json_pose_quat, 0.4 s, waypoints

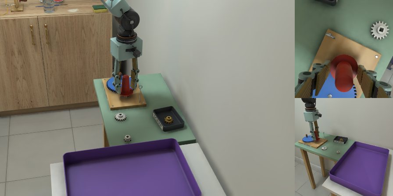R 912 158 879, 0 0 -100, -95 -30 0, 67. Camera 611 -1239 1830, 23 78 -58, 97 -25 5
{"arm": {"position": [0.912, 0.158, 0.879], "rotation": [0.001, 0.807, -0.590, 0.001], "gripper": 0.067}}

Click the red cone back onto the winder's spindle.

{"arm": {"position": [0.906, 0.157, 0.971], "gripper": 0.066}}
